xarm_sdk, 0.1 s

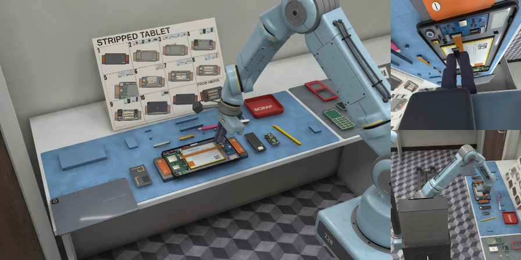R 276 -471 57, 31 -1 -95, 1 100 -1, 7. Base. Camera 740 480 877, -30 -74 -60, -92 39 -2
arm.set_servo_cartesian([276.0, -471.2, 57.5, -179.6, 17.9, 179.8])
arm.set_gripper_position(77)
base.move(0.0, 0.0, 0.0)

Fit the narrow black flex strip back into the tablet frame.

arm.set_servo_cartesian([279.6, -444.9, 43.5, -179.9, 17.8, 179.8])
arm.set_gripper_position(50)
base.move(-0.1, 0.0, 0.0)
